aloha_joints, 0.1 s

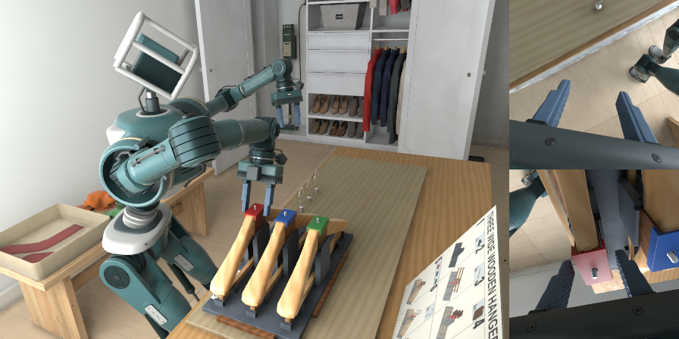R joints 125 35 -113 118 -65 97 4, 345 -186 176, -12 -34 -93, 94 -34 1, 53. L joints 81 78 -53 103 104 -106 149, 402 386 233, 13 -22 -97, -87 -50 0, 58. Torso joints 346. Base. Camera 493 -1076 678, -15 91 -40, 99 14 -6
[1.413, 1.364, -0.918, 1.805, 1.809, -1.845, 2.600, 0.53, 2.178, 0.616, -1.981, 2.062, -1.127, 1.689, 0.072, 0.48, 0.346, 0.000, 0.000, 0.000]

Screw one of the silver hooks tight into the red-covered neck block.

[1.412, 1.364, -0.918, 1.805, 1.808, -1.845, 2.599, 0.53, 2.178, 0.616, -1.980, 2.062, -1.127, 1.689, 0.072, 0.48, 0.346, 0.000, 0.000, 0.000]
